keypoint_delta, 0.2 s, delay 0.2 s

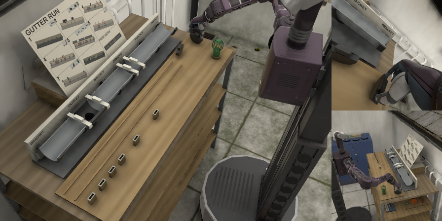R 171 1051 1423, 1 100 0, -75 0 66, 33, tips 12 8 104, 12 71 105, 6 36 62, -8 34 55, -18 33 50. Base. Camera 1116, 1 75 66, 100 -2 0

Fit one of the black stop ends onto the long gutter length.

R501505500491499507507499493t500512500i500489500m500500500r500500500l500500500 B500500500
